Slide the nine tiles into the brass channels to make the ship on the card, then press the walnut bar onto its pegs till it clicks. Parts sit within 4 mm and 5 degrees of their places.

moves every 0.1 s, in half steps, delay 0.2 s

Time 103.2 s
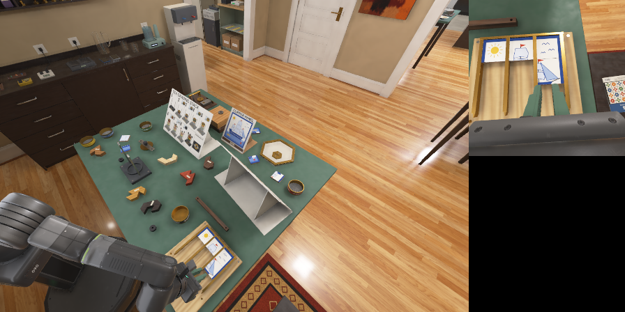C547 R464707294539583539574497433017e372600298

R386494580477440508540
R383494580478436509540
R384494577480434508540
R385494576481434506540
R388494576484432506519
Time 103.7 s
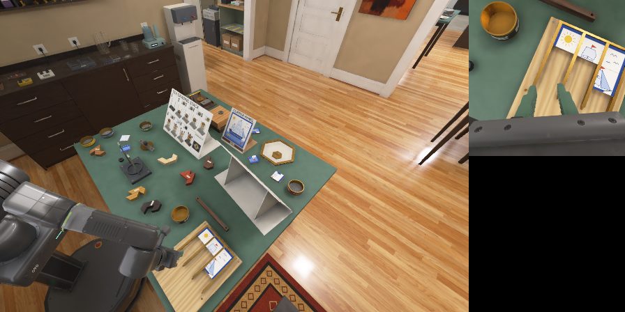C547 R436704314514592536598493482055e362584311

R389494575486430505500
R392496572487430507500
R394494568488430508500
R398494567490430507500
R401494564491430505500
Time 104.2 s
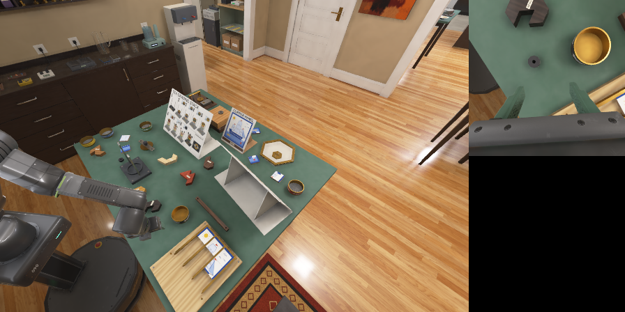C547 R407702334489596524590499545074e352575326

R404494561493430507500
R410492559494432508500
R413494559494432508500
R416494556495432507500
R418494556495432507500
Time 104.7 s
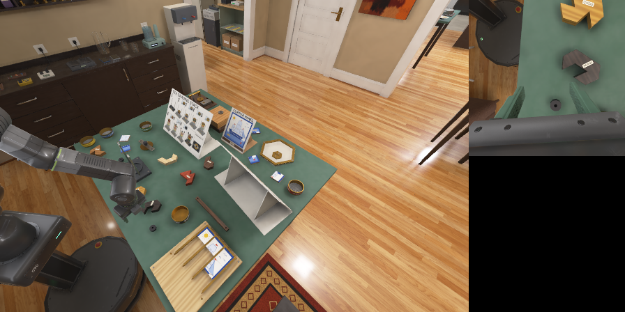C547 R382701351474596504544508590074e342570342

R423494555495432507500
R426494555495432507500
R427494554497432508500
R431496555497432508500
R431496555497432506500
